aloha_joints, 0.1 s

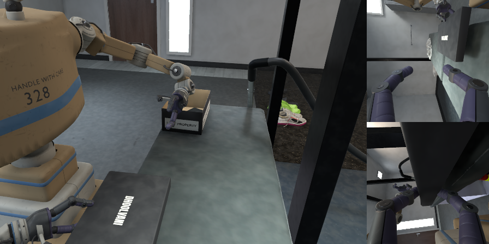R joints 11 48 -102 106 57 17 -152, 235 -120 172, 70 71 -10, -13 -1 -99, 28, tips 0 -21 145, 0 24 146. L joints 53 57 -60 82 -51 60 30, 387 202 317, -6 -99 -11, -8 12 -99, 54, tips 0 35 146, 0 -35 147. Torso joints 290. Camera 574 -642 719, -15 89 -44, 99 17 2
[0.933, 0.990, -1.050, 1.431, -0.893, 1.042, 0.528, 0.43, 0.000, 0.035, 0.146, 0.000, -0.035, 0.147, 0.184, 0.839, -1.789, 1.856, 0.991, 0.301, -2.659, 0.22, 0.000, -0.021, 0.145, 0.000, 0.024, 0.146, 0.290]

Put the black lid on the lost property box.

[0.734, 1.026, -0.923, 1.569, -0.773, 0.936, 0.592, 0.42, 0.000, 0.035, 0.146, 0.000, -0.035, 0.147, 0.369, 0.917, -1.826, 1.931, 0.827, 0.272, -2.603, 0.11, 0.000, 0.000, 0.136, 0.000, -0.008, 0.131, 0.289]
